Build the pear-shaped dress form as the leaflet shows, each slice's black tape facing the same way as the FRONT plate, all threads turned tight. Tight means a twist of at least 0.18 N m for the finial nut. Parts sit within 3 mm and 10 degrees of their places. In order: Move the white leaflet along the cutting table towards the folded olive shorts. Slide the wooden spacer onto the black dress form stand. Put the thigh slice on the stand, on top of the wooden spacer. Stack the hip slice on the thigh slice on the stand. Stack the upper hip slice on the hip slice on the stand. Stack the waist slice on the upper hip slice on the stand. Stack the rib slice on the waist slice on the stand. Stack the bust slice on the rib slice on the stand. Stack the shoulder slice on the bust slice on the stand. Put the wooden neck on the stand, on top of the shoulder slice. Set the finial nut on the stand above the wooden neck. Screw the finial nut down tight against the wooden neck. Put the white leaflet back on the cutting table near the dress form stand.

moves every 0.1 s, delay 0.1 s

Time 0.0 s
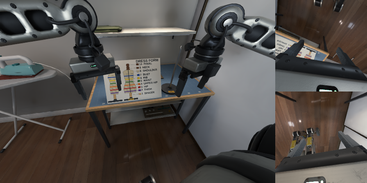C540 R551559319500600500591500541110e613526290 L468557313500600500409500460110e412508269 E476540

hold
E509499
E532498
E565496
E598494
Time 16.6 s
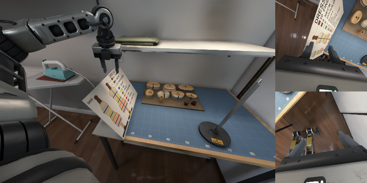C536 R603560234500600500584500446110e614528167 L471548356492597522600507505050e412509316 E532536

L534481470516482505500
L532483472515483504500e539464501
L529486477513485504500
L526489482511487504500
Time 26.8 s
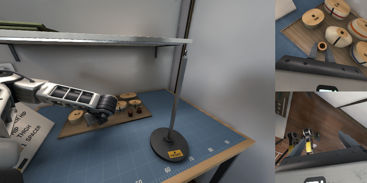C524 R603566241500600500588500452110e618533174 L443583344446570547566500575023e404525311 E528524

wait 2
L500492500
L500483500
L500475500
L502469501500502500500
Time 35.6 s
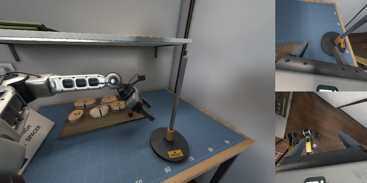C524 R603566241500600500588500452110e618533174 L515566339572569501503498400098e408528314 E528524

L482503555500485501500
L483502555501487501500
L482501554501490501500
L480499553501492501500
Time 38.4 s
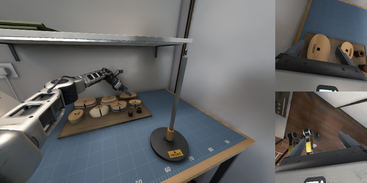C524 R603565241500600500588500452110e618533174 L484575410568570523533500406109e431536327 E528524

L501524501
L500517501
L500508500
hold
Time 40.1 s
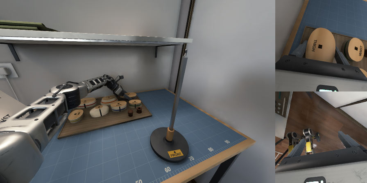C524 R603565241500600500588500452110e618533174 L484584411568569523532500405084e433541327 E528524

L500473499
L499469498500499500500
L498469491500495501500
L496473483499491501500e462478484
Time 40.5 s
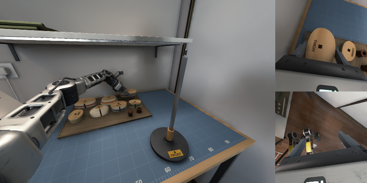C524 R603565241500600500588500452110e618533174 L484575410568570524533500406084e431537327 E528524

L494479476499487501500e456482479
L493490470498485501500e457488476
L493497466498484502500
L494500461498481502500
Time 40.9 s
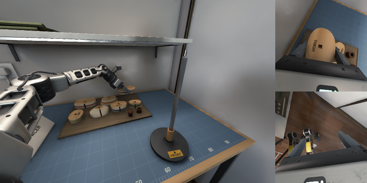C524 R603566241500600500588500452110e618533174 L481567401561571535550500413084e414530319 E528524

L496501455498478502500
L498502451498476501500
L500503450498475501500
L503504451499474502500
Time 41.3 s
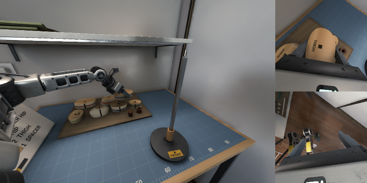C524 R603566241500600500588500452110e618533174 L479567383546574550574500433084e400529308 E528524

L506504451499473502500
L509504450500473501500
L510504450501472500500e523478517
L510503450502472500500
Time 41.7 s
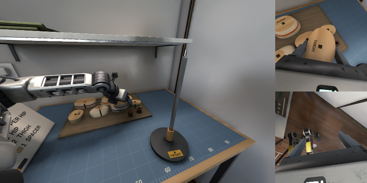C524 R603566241500600500588500452110e618533174 L481569362522574563594501466084e400528308 E528524

L510501450503472500500
L510504450503473500500
L509508453503474500500e571472524
L507515459502477501500e570474517
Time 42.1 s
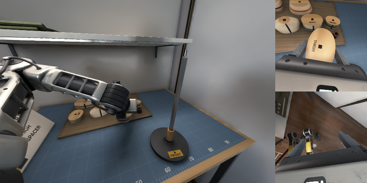C524 R603566241500600500588500452110e618533174 L485570340496571570600500506084e418516318 E528524

L505522470501483501500e559486511
L503525481500490501500e541502509
L501522491499495501500e525509506
L501516496
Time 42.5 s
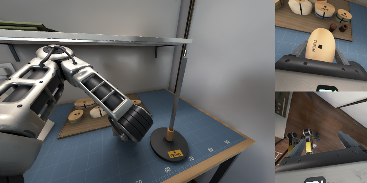C524 R603566241500600500588500452110e618533174 L487578327479569569595499530084e442511323 E528524

L501508498500499500500
hold
L500500500
hold
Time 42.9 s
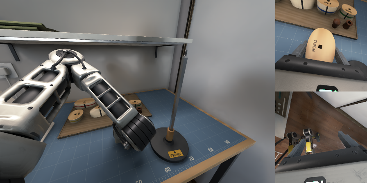C524 R603565241500600500588500452110e618533174 L488582326477569568595500532084e446513324 E528524

hold
hold
L500505500
L500511500
L500512500500501499500
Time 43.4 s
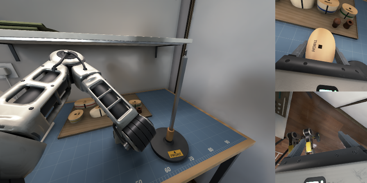C524 R603565241500600500588500452110e618533174 L488584326477570568595500533084e447514325 E528524

L500509500500501499525
hold
hold
L500500500
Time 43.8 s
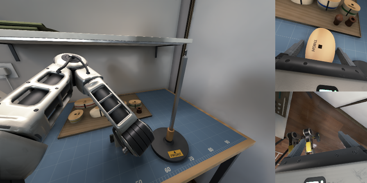C524 R603566241500600500588500452110e618533174 L488587326478570568595499532109e447516326 E528524

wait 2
L500490500
L500478500
L500467500
L501463502499501500500e483474486
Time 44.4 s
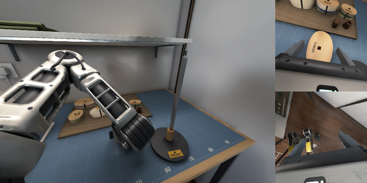C524 R603566241500600500588500452110e618533174 L488580326478570568595499532109e445513325 E528524

L506470510497510499500e471480486
L511481518495521498500e457497488
L511488519494527498500e450509489
L509489515495528499500
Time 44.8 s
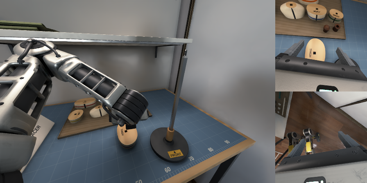C524 R603565241500600500588500452110e618533174 L491569331493574567599499512109e433507319 E528524

L507491511495529500500
L506493508496529501500
L504495504497529502500
L503497501497529503500
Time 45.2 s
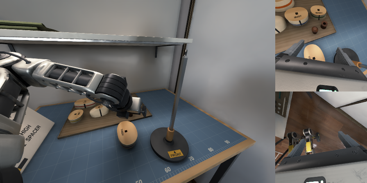C524 R603565241500600500588500452110e618533174 L494565335522579557594499465109e410516313 E528524

L502498499498529503500
L501499497498529503500e477516486
L500501495499529502500
L501501494499529502500
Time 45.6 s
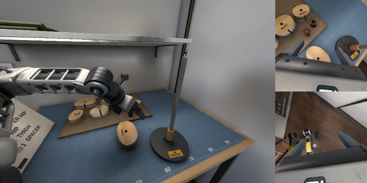C524 R603565241500600500588500452110e618533174 L494565335539581543574500433109e402522308 E528524

L501502493500529502500
L501501494500530501500
L501501495500530500500
L501500495499529499500
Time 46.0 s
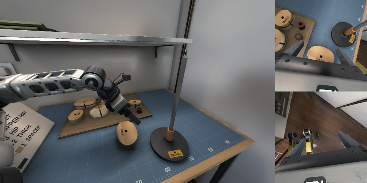C524 R603565241500600500588500452110e618533174 L495565332552582523539501408109e397529304 E528524

L501500495499529499500
L500500496500529498500
L500500496500530498500e505496505
L500499495499530497500
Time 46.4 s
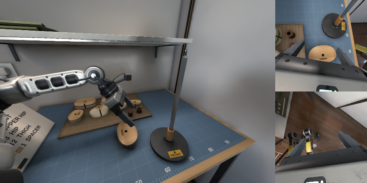C524 R603565241500600500588500452110e618533174 L495565330559581495492499400109e397530305 E528524

L499498495499529497500
L498498494498529497500
L497497494498529496500
L496497494498529496500
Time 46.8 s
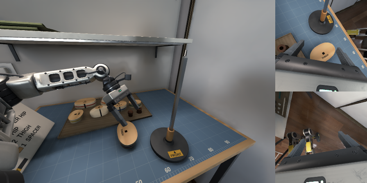C524 R603566241500600500588500452110e618533174 L494565328555578471455498410109e400529308 E528524

L495498494498529496500
L494500494497528496500e519494514
L493502493497528496500
L493504493497527497500
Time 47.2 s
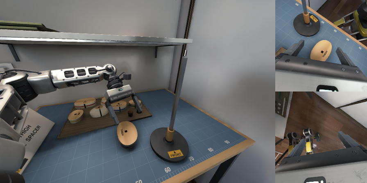C524 R603566241500600500588500452110e618533174 L492564325543573447423499437109e407527314 E528524

L493508495497523498500
L494512496498519499500
L495516497499513499500
L497517498499508499500
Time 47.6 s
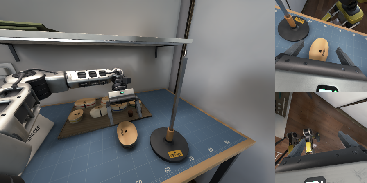C524 R603566241500600500588500452110e618533174 L489568323525570433406500465109e415528319 E528524

L499511499
L500504500
hold
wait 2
L500510500
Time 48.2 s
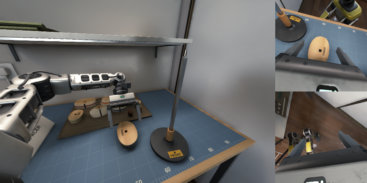C524 R603566241500600500588500452110e618533174 L489572323523569431405500469109e417529320 E528524

L501521500e503502502
L501528500e504505503
L500527500
L499524500
